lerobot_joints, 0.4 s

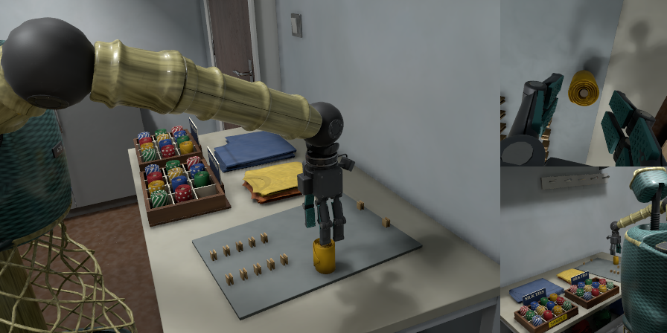R joints 118 36 42 85 117 64 18, 852 -295 118, 0 -1 -100, 27 -96 1, 62. Torso joints 635. Base. Camera 721 -1089 630, -1 91 -41, 100 -3 -9
{"j1.pos": 118.1, "j2.pos": 35.9, "j3.pos": 42.0, "j4.pos": 85.4, "j5.pos": 117.3, "j6.pos": 64.2, "j7.pos": 17.8, "grip.pos": 55, "t1.pos": 635.5, "forward.pos": 0.0, "left.pos": 0.0, "turn_left.pos": 0.0}

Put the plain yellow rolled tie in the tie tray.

{"j1.pos": 116.6, "j2.pos": 35.8, "j3.pos": 41.6, "j4.pos": 85.3, "j5.pos": 116.6, "j6.pos": 62.6, "j7.pos": 18.1, "grip.pos": 55, "t1.pos": 635.5, "forward.pos": 0.2, "left.pos": 0.0, "turn_left.pos": 0.0}
